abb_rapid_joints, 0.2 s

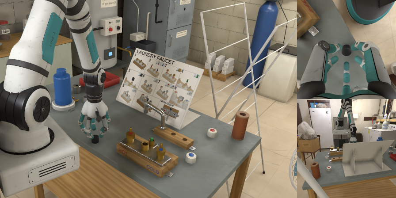R joints -34 29 128 0 23 -72, 391 225 902, 0 0 -100, -28 96 0, 50, tips 0 -33 147, 31 -10 146, 19 27 146, -19 27 147, -31 -10 146. Torso joints 756. Base. Camera -124 -728 1609, 57 69 -45, 79 -61 6
MoveAbsJ [-34.1,29.4,127.8,-0.1,22.8,-72.3], vmax, fine, tool0;
g_MoveTo 49.8;
Set_thumb [0.0,-33.0,146.8];
Set_index [31.1,-10.3,146.4];
Set_middle [19.3,26.6,146.5];
Set_ring [-19.2,26.7,146.8];
Set_little [-31.0,-10.0,146.5];
Set_torso [756.2];
Set_base [0.0,0.0,0.0];

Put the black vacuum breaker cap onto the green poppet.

MoveAbsJ [-34.3,31.9,127.4,-0.5,20.6,-71.7], vmax, fine, tool0;
g_MoveTo 50.3;
Set_thumb [0.0,-33.1,146.8];
Set_index [31.2,-10.4,146.3];
Set_middle [19.8,27.2,146.7];
Set_ring [-19.3,26.7,146.8];
Set_little [-30.2,-9.5,146.6];
